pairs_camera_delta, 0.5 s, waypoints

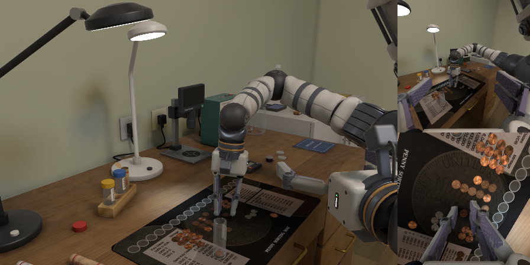R 68 188 903, -7 97 21, -97 -11 21, 25. L 183 47 520, -11 -22 97, 99 -5 10, 120. Camera 474, 0 -96 -29

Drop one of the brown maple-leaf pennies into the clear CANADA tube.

R: position x=+3 y=+0 z=+3 rotation rx=+4.8 ry=-11.2 rz=-6.8 | L: position x=+0 y=+0 z=+0
